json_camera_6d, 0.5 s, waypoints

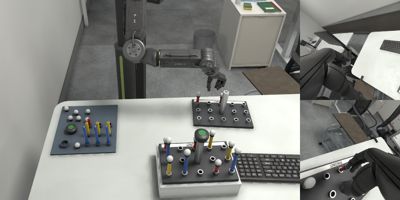R 290 -55 1354, -10 80 60, 87 -23 45, 33, tips 13 16 104, 20 62 105, 6 63 105, -8 34 56, -18 33 50. L 462 -475 1102, -1 76 65, -89 -30 34, 81, tips 13 10 103, 18 -89 104, 3 -90 105, -11 -90 102, -24 -88 86. Base. Camera 957, 1 -76 -64
{"right": {"position": [0.290, -0.055, 1.354], "rotation": [-0.492, -0.558, 0.668, 0.866, -0.229, 0.445], "gripper": 0.033, "thumb": [0.013, 0.016, 0.104], "index": [0.020, 0.062, 0.105], "middle": [0.006, 0.063, 0.105], "ring": [-0.008, 0.034, 0.056], "little": [-0.018, 0.033, 0.050]}, "left": {"position": [0.462, -0.475, 1.102], "rotation": [-0.457, 0.573, -0.681, -0.890, -0.301, 0.344], "gripper": 0.081, "thumb": [0.013, 0.010, 0.103], "index": [0.018, -0.089, 0.104], "middle": [0.003, -0.090, 0.105], "ring": [-0.011, -0.090, 0.102], "little": [-0.024, -0.088, 0.086]}, "base": [0.000, 0.000, 0.000]}

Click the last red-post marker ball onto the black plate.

{"right": {"position": [0.074, -0.022, 1.326], "rotation": [0.035, -0.645, 0.763, 0.996, 0.083, 0.024], "gripper": 0.033, "thumb": [0.013, 0.016, 0.104], "index": [0.020, 0.061, 0.105], "middle": [0.006, 0.063, 0.105], "ring": [-0.009, 0.033, 0.055], "little": [-0.017, 0.033, 0.049]}, "left": {"position": [0.462, -0.475, 1.101], "rotation": [-0.457, 0.573, -0.680, -0.890, -0.300, 0.344], "gripper": 0.081, "thumb": [0.013, 0.010, 0.103], "index": [0.018, -0.089, 0.104], "middle": [0.003, -0.090, 0.105], "ring": [-0.011, -0.090, 0.102], "little": [-0.024, -0.088, 0.086]}, "base": [0.000, 0.000, 0.000]}
